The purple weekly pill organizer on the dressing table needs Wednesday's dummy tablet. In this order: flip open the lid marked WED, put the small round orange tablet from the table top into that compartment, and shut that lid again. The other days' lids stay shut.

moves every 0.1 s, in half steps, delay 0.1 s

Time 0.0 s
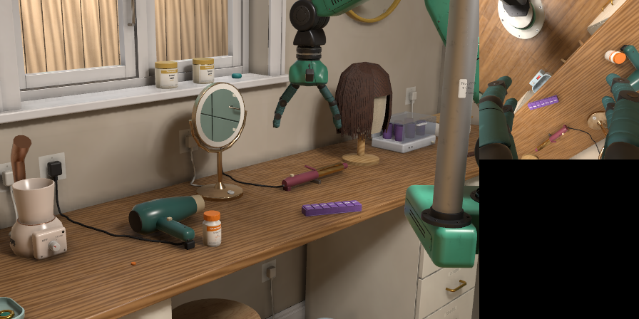C515 R541579632500600500400500504126t518426647i518574647m482574647r482426647e598491588

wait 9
R503504503500498500500t500501500i500499500m500499500r500501500
R516520521501490496500t500512500i500488500m500488500r500512500
R533540544503478491500
R547560563503472489500t500511499i500489499m500489499r500511499
R557572573503470489500t500507499i500490499m500490499r500510499
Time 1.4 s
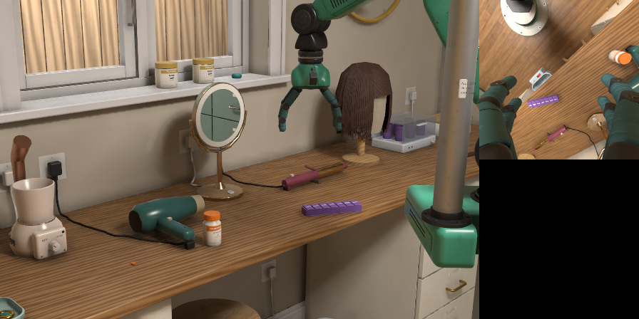C515 R544582635502600501400502497112t518436647i518564647m482564647r482436647e597492590

R557578576503472489500t500506500i500489500m500489500r500511500
R557580576503472489500t500505500i500488500m500488500r500512500
R555580576504472487500t500506501i500488499m500488499r500512499
R556580574504470487500t500507500i500488494m500488494r500512494
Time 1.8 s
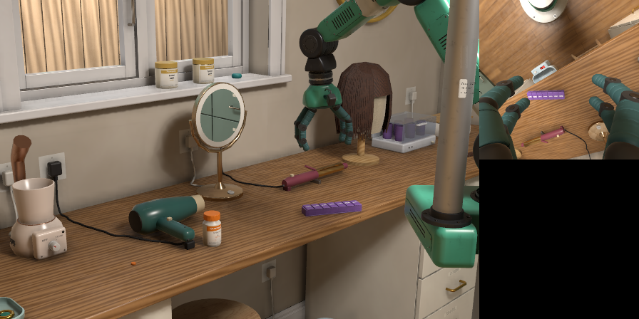C515 R556597650510599503403510477092t518444647i518552647m482552647r482448647e595498600

R554582573503470489500t500508500i500488489m500488489r500512489
R552584573504472490500t500508499i500489486m500489486r500511486
R549586570506472489500t500509495i500496493m500496493r500504493
R547588569506472489500t500509492i500497495m500497495r500503495
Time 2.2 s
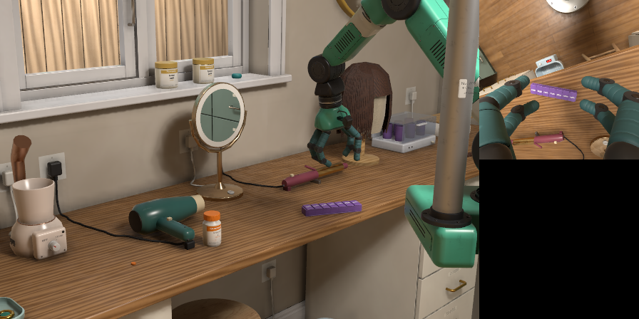C515 R567613665516598507411518459067t518453647i518536637m482536637r482465637e594506612

R543590567504470487500t500510489
R540592565503470489500t500505493
R530588555503470489500t500503495
R523580545504472490500t500502495
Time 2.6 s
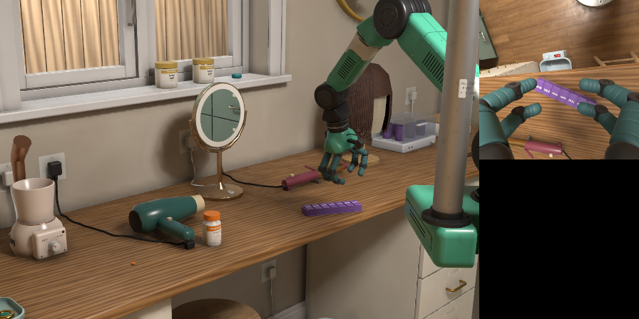C515 R575628676521597512420525445053t518464637i518533632m482533632r482467632e592518624

R512564534506472489500t500503500i500497499m500497499r500503499
R504548524504472490500t500503502i500493498m500493498r500507498
R500532514504480493500t500501499i500501500m500501500r500499500
R501520507501488496500i500502500m500502500r500498500
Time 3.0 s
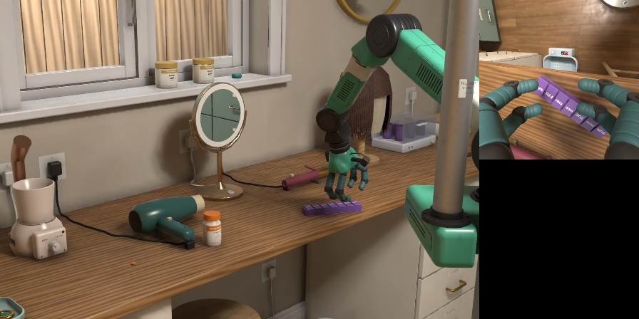C515 R579644685526595519436532430047t518467634i518530631m482530631r482470631e590528630

R500510503501496499500i500504501m500504501r500496501
hold
hold
hold
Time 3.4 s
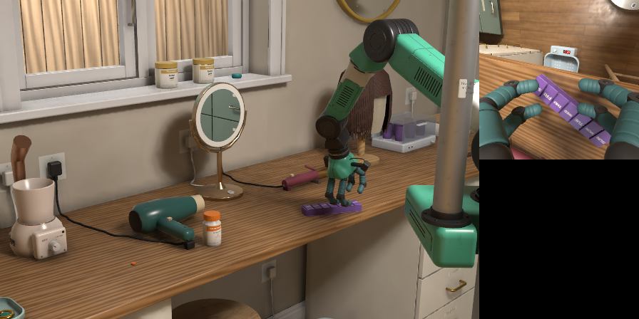C515 R579647686526594522441534427048t518468632i518532631m482532631r482468631e589530631

R501520504
R502540510
R500548514
R497538514
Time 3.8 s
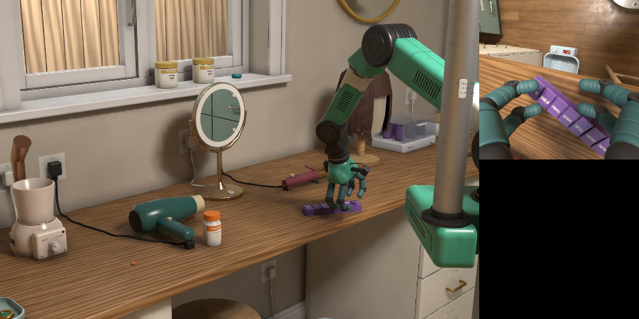C515 R579652688526594522441534427049t518468632i518532631m482532631r482468631e589533633

R497524511
R496512513
R496504513
R497502509
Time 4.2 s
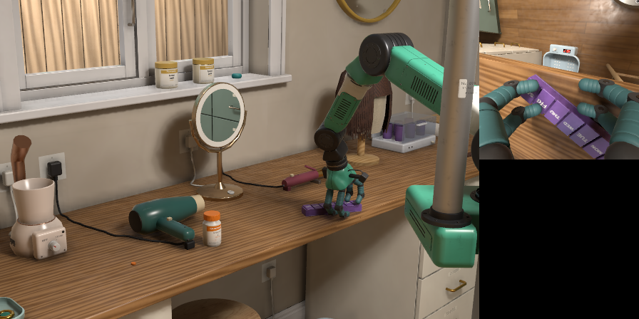C515 R579656690526594522441534427049t518468632i518532631m482532631r482468631e588539635

R500506503
R500508500
R500508500494500503500
R500504500489500509500
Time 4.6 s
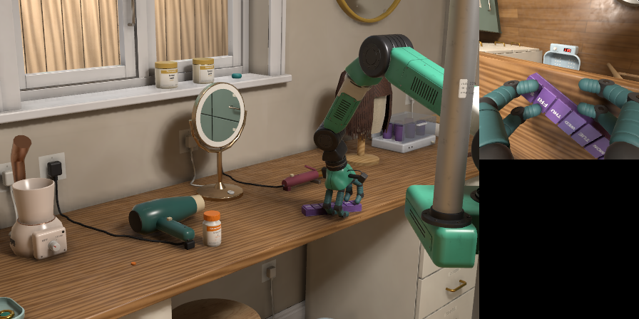C515 R578656691526594522441534427049t518468632i518532631m482532631r482468631e588540636

R501500501482500513500
R501498501478500517500
R501498501472500520500
R501494501471500522500r500500502
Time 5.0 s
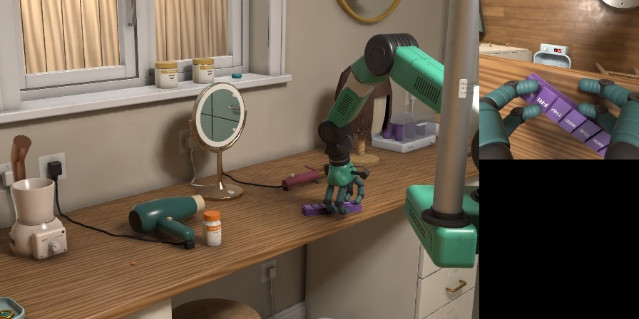C515 R578655691518598511438520424049t518468632i518532631m482533632r482467630e591539637

R500488503479500516500
R500482506489500509500
R497476511494500506500r500500502
R496474518496500504500r500501500
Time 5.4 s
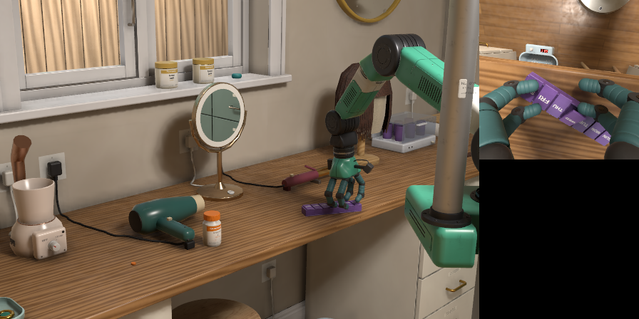C515 R578653691509600500437505422049t518468632i518532631m482533632r482467632e596540640

R495478526496498504500r500500499
R493484527
R492488528499500504500
R492492528499500504500
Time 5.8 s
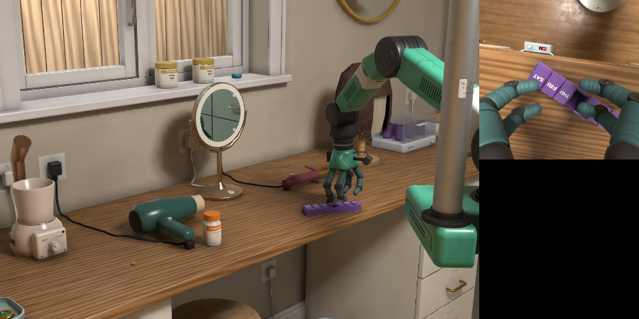C515 R577649696506600498438502422049t518468632i518532631m482533632r482468631e598541642

R493496527
R493500524499500501500
R496500516
hold
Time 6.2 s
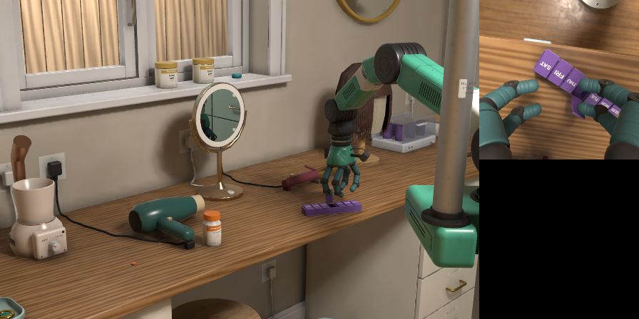C515 R575648701504600497437500422049t518468632i518532631m482533632r482467631e598545643

hold
hold
R493480493501496504500t500511499i500488499m500488499r500512499
R487460485504494510500
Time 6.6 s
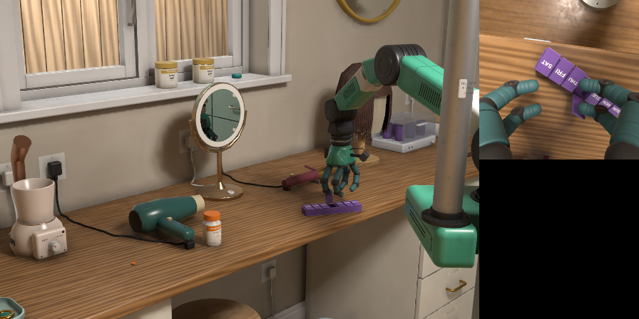C515 R575648701504600497437500422049t518468632i518532631m482533632r482467631e598546644

R479440479506492511500i500489499r500512499
R471434475506492511500m500494500r500505500
R449436464504492510500m500497500r500503500
R429442447504492510500
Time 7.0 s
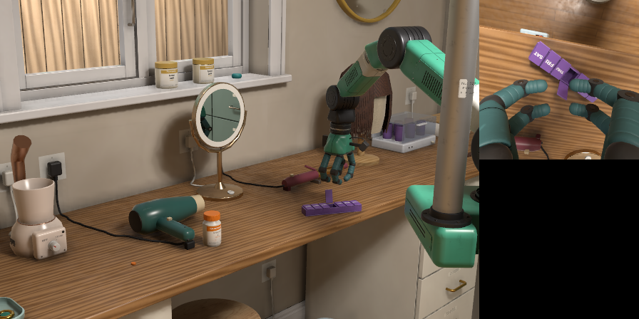C515 R571638698498600500441499419026t518478631i518521631m482521631r482480630e599535639

R412452436504494510500t500502500i500499500
R406462433504494513500t500500499i500496499m500496498r500504499
R406472433504492513500t500502500i500499500m500499500r500500501
R405476432506492511500m500501500r500499500
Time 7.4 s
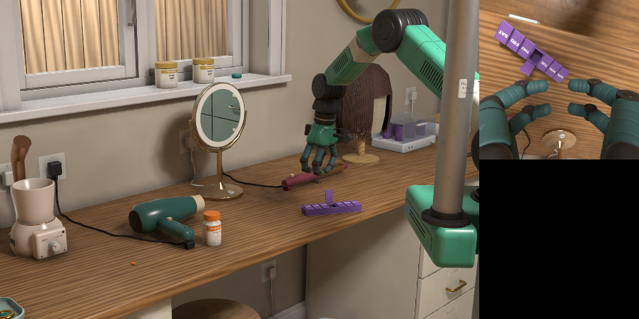C515 R555628687491600503445498416023t518480630i518519630m482519631r482481630e594525630

R405482432504492510500m500502501
R403484430503492511500r500499500
R405490429503492511500
R403492430506492511500i500501500
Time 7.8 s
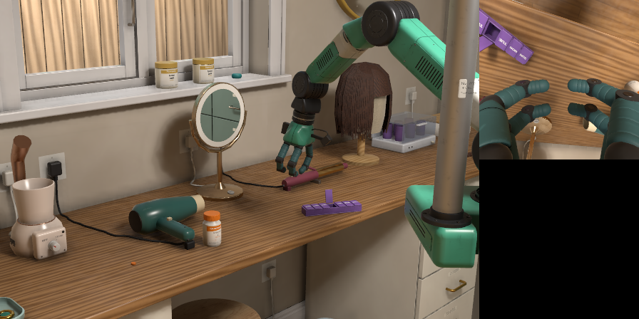C515 R536624673483598506450497413022t518481631i518518630m482519631r482481630e586520621

R403494430506492511500
R403496430504494513500
R402498429504492513500
R402502429504492513500
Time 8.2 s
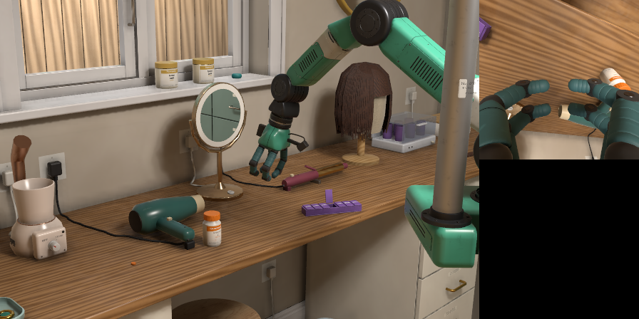C515 R515623658475596509455496411022t518481631i518519630m482519631r482481630e578519612

R400504430506492511500
R400506430506492511500
R400508430506492511500
R402510429504492513500
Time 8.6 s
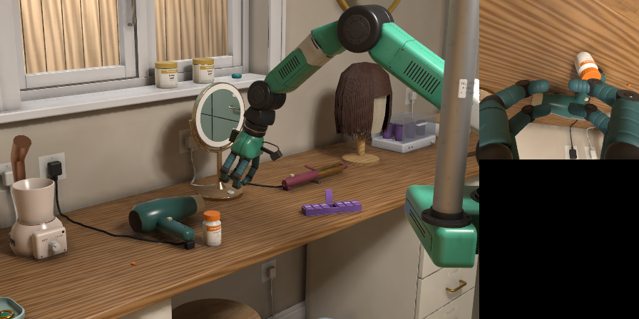C515 R495624645467594511460497408022t518481631i518519630m482519631r482481630e569522604

R403512430504492513500
R403514430504492513500
R402518432506494511500
R402522432506494511500
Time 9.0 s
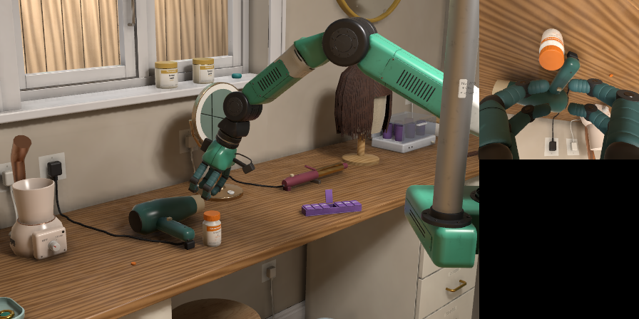C515 R478626633461591512465497406022t518481631i518519630m482519631r482481630e560528597

R403526430506492511500
R405528432504492513500
R406534433504492513500
R406540433504492513500
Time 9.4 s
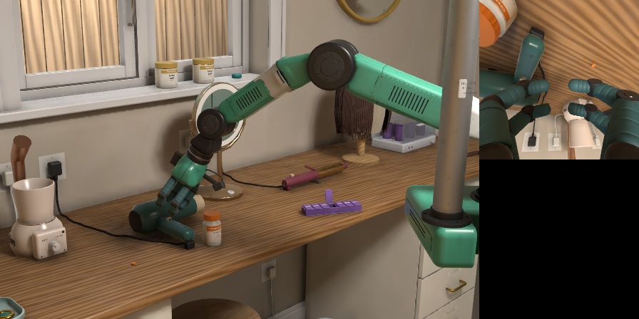C515 R459630620454588513469498405022t518481631i518519630m482519631r482481630e550539589

R409552436504492513500
R417560441506492511500
R436566457506492511500
R454564469506492511500
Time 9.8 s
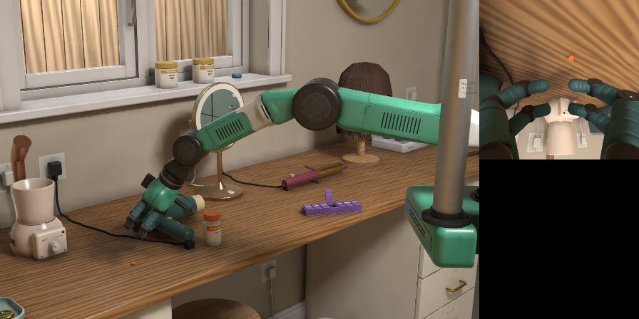C515 R439641606446583513475499403022t518481631i518519630m482519631r482481630e542559582

R476552485504496510500
R490534493501498507500
R497516500
hold
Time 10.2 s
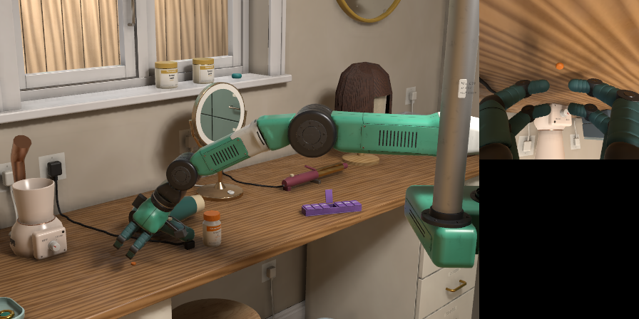C515 R434650603441580513478500402022t518481631i518519630m482519631r482481630e540572580

hold
hold
R496512499
R491524497
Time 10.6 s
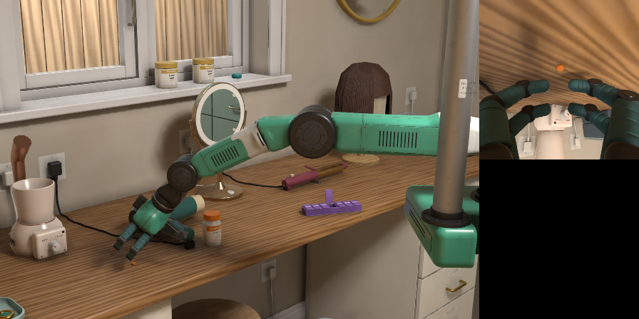C515 R434650603441580513478500402022t518481631i518519630m482519631r482481630e540573580

R491532497
R496526499
R500518500
R500512500
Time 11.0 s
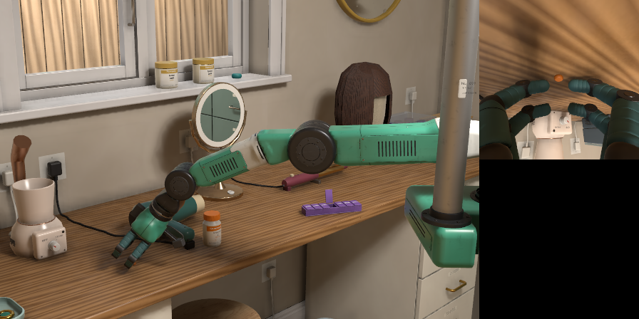C515 R433656603441580513478500402022t518481631i518519630m482519631r482481630e540581579

hold
hold
Rt500505500i500495500m500495500r500505500
hold
Rm500495500r500505500
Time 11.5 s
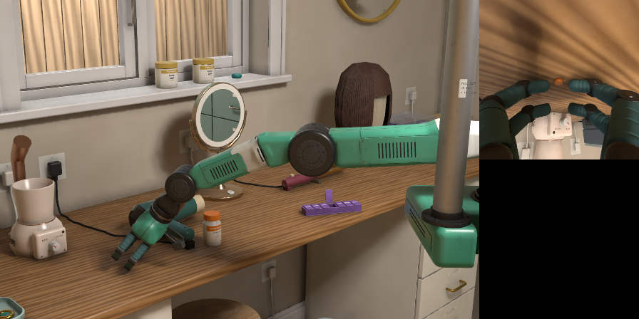C515 R433657603441580513478500402022t518481630i518519630m482519631r482481630e540583579

Rt500503500i500496500m500495499r500505500
Ri500496501m500495500r500505500
Rt500502501i500496501m500495500r500505500
Rt500503500i500496500m500495500r500505500
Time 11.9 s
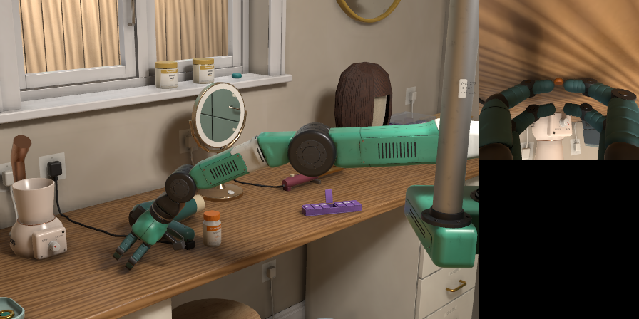C515 R433657603441580513478500402011t518487630i518514630m482513631r482487631e540583579

Rt500504500i500495500m500495500r500505500
Rt500499500i500499500m500495500r500505500
Rt500500499i500498499m500499499r500501499
Rt500502498i500495497m500497497r500503497
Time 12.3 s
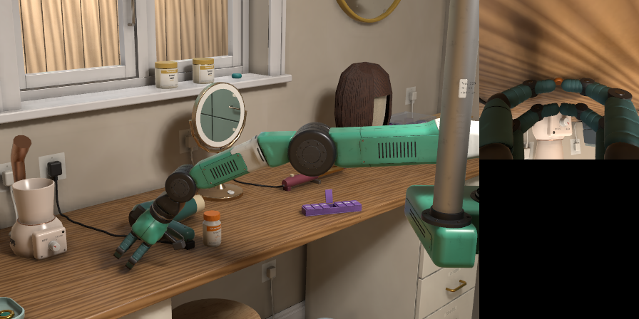C515 R433656603441580513478500402007t518488631i518511631m482507631r482493631e540582579

Rt500503498i500495497
Rt500504498i500494497m500496497r500504497
Rm500496498r500504498
Rt500504499
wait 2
R500494500
R500488500
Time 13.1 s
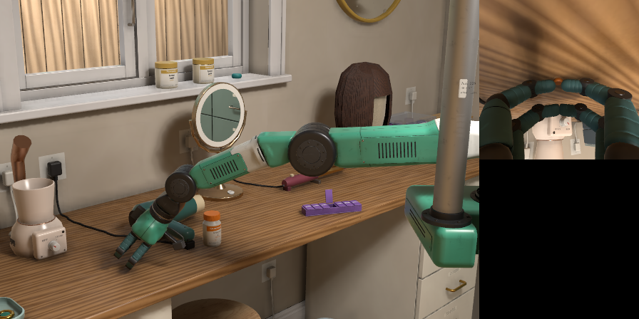C515 R433656603441580513478500402006t518488631i518511631m482506629r482494629e540583579

R499480501t500503498i500495498m500497499r500503499
R500476500i500496499m500499500r500501500
R500472500t500502498
R500472500i500496498m500498499
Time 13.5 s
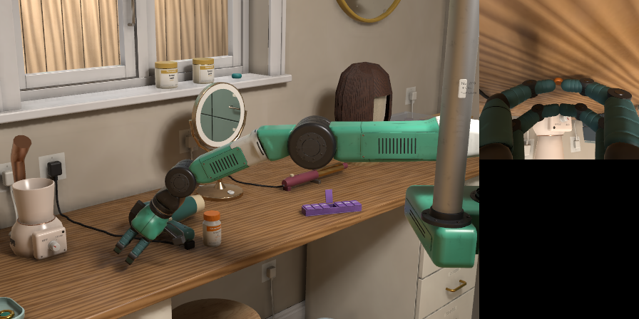C515 R433653603441580513478500402006t518489631i518511631m482506630r482493630e540579579

R500482500r500502499
hold
R500500500
hold
hold
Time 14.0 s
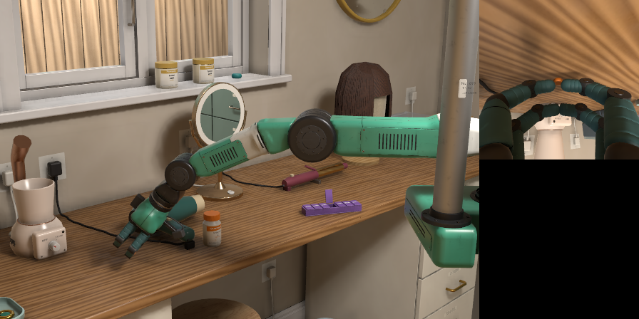C515 R433650603441580513478500402006t518488631i518510631m482506630r482493630e540575579

R509472508497508497500
R521442518493516493500
R544420538491520492500
R567428552491520489500
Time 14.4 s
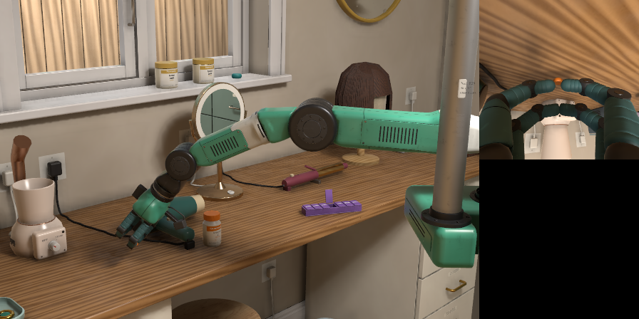C515 R436643605444581515472498404006t518488631i518510631m482506630r482493630e540569580

R583438564491520489500
R590450568491522489500
R593462568491522492500t500503499
R594470573493520490500i500495497m500497498r500503498
